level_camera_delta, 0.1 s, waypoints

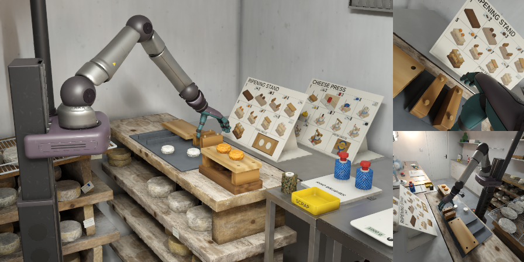R 63 687 2162, 3 100 2, 85 -4 52, 96, tips 15 -20 118, 21 113 120, 4 114 121, -12 114 117, -28 111 98. Base. Camera 768, 0 30 95, 100 0 0

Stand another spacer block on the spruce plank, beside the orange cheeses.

R501519500499501500500t500500500i500500500m500500500r500500500l500501499 B500500500
